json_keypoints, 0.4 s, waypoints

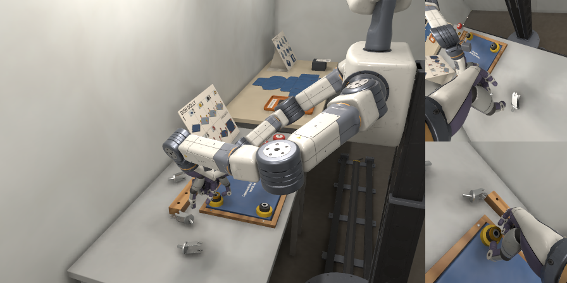R 535 156 51, 0 0 -100, 97 24 0, 28, tips 16 17 106, 16 77 108, 6 43 74, -10 40 64, -21 39 59. L 492 379 184, 11 22 -97, 41 88 25, 28, tips 15 -17 124, 15 -76 125, 6 -44 74, -10 -40 66, -21 -39 59. Base. Camera 88 1218 847, 35 -83 -44, -93 -37 -4
{"right": {"points": [534.7, 156.4, 170.7, 511.8, 150.4, 50.6, 558.3, 161.8, 50.7], "thumb": [16.5, 17.3, 106.4], "index": [16.0, 76.8, 108.1], "middle": [6.1, 43.4, 73.7], "ring": [-10.1, 40.3, 64.3], "little": [-21.1, 38.7, 58.9]}, "left": {"points": [478.5, 352.9, 299.9, 501.6, 400.4, 189.5, 482.0, 358.5, 177.7], "thumb": [15.0, -17.1, 124.3], "index": [15.0, -76.3, 125.2], "middle": [6.0, -43.6, 74.0], "ring": [-9.8, -40.2, 66.1], "little": [-21.0, -38.9, 59.3]}, "base": [0.0, 0.0, 0.000]}

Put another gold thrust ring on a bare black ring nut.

{"right": {"points": [541.1, 30.8, 206.2, 517.6, 35.8, 86.2, 564.3, 24.7, 86.3], "thumb": [16.0, 16.6, 106.6], "index": [15.8, 76.9, 108.1], "middle": [6.1, 43.2, 74.2], "ring": [-10.1, 40.3, 65.9], "little": [-20.7, 38.7, 59.4]}, "left": {"points": [478.3, 352.7, 300.0, 501.4, 400.3, 189.6, 481.8, 358.4, 177.8], "thumb": [15.3, -16.9, 124.3], "index": [15.2, -75.7, 125.1], "middle": [5.7, -43.8, 74.0], "ring": [-9.8, -40.4, 65.7], "little": [-20.6, -38.9, 59.4]}}
